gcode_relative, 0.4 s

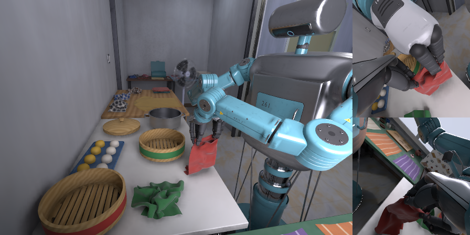R 375 -60 967, -1 -1 -100, 25 97 -1, 0, tips 15 38 125, 22 49 125, 4 48 125. L 454 -80 947, 0 0 -100, 11 99 0, 0, tips 16 -36 126, 22 -50 126, 6 -49 125. Base. Camera 793 428 1274, -41 -84 -36, -90 42 3

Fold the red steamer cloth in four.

T1 G91 G1 X6.6 Y26.4 Z-26.7 A0.0 B0.0 C0.0 S0.4
T2 G91 G1 X6.0 Y26.7 Z-26.7 A-0.1 B0.0 C-0.5 S0.6
